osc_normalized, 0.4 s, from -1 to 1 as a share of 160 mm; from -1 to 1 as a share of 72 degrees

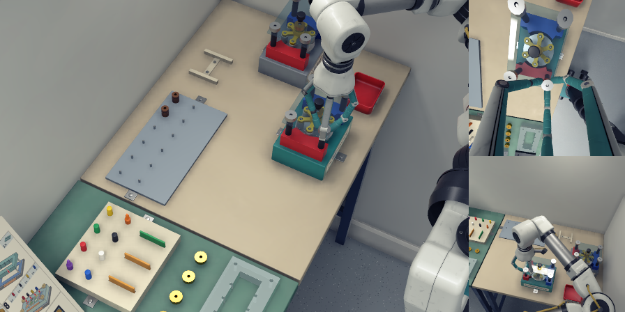R 393 -241 142, 0 0 -100, -98 22 0, 19, tips 0 -15 198, 15 7 199, -13 9 198. Base. Camera 48 793 1439, 29 -53 -80, -85 -52 4

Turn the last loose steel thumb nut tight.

[0.002, 0.002, -0.001, 0.001, 0.000, -0.070, 0.43, 0.000, 0.009, -0.008, -0.022, 0.007, -0.010, 0.005, -0.016, -0.016, 0.000, 0.000, 0.000]
